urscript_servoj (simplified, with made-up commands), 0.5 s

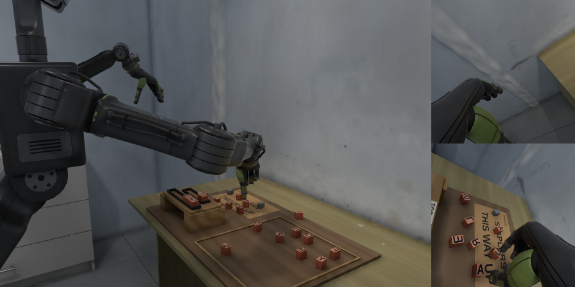R joints 67 33 -80 74 86 -43 -25, 585 -93 77, 7 3 -100, 52 85 6, 20, tips 15 22 124, 15 72 125, 6 44 75, -10 40 66, -21 39 60. L joints 84 79 -56 106 78 -85 29, 462 419 354, -1 0 -100, -100 -9 1, 96, tips 15 12 123, 21 -106 124, 4 -106 125, -13 -107 122, -28 -104 102. Torso joints 407. Base. Camera -33 -952 462, 50 84 -20, 86 -52 -1
right: servoj([1.1764, 0.5679, -1.4020, 1.2951, 1.5053, -0.7528, -0.4386])
right: rq_move(201)
right: set_thumb([0.015, 0.022, 0.124])
right: set_index([0.015, 0.072, 0.125])
right: set_middle([0.006, 0.044, 0.075])
right: set_ring([-0.010, 0.040, 0.066])
right: set_little([-0.021, 0.039, 0.060])
left: servoj([1.4596, 1.3867, -0.9844, 1.8526, 1.3533, -1.4826, 0.5147])
left: rq_move(0)
left: set_thumb([0.015, 0.012, 0.123])
left: set_index([0.021, -0.106, 0.124])
left: set_middle([0.004, -0.106, 0.125])
left: set_ring([-0.013, -0.107, 0.122])
left: set_little([-0.028, -0.104, 0.102])
set_torso([0.407])
set_base([0.000, 0.000, 0.0000])

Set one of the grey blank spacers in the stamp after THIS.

right: servoj([1.1684, 0.4322, -1.4297, 1.1717, 0.8787, -0.7622, 0.5672])
right: rq_move(200)
right: set_index([0.015, 0.071, 0.125])
left: servoj([1.4600, 1.3868, -0.9841, 1.8536, 1.3535, -1.4833, 0.5155])
set_base([0.000, 0.000, 0.0001])
